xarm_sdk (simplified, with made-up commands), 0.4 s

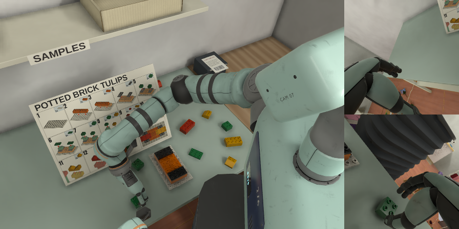R 362 -106 810, 0 0 -100, -75 66 0, 45, tips 13 11 104, 20 68 105, 5 68 105. L 386 123 986, 0 0 -100, -100 0 0, 81, tips 13 10 103, 18 -89 104, 3 -90 105. Base. Camera 226 253 1630, 7 -66 -75, -99 -16 4
right.set_servo_cartesian([362.3, -106.3, 810.0, 179.8, -0.1, -131.4])
right.set_gripper_position(471)
right.move_thumb(12.7, 10.8, 104.2)
right.move_index(19.8, 67.9, 105.4)
right.move_middle(5.5, 68.2, 104.9)
left.set_servo_cartesian([385.6, 123.1, 986.2, 179.9, 0.0, -90.0])
left.set_gripper_position(850)
left.move_thumb(12.8, 10.3, 103.3)
left.move_index(17.8, -89.0, 104.3)
left.move_middle(3.4, -89.5, 105.3)
base.move(0.0, 0.0, 0.0)

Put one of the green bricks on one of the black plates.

right.set_servo_cartesian([361.2, -102.7, 791.6, 180.1, -0.2, -130.0])
right.set_gripper_position(475)
right.move_thumb(12.8, 10.2, 104.2)
right.move_index(19.8, 67.7, 105.4)
right.move_middle(5.5, 68.9, 105.1)
left.set_servo_cartesian([385.7, 123.1, 986.1, 179.8, 0.0, -90.0])
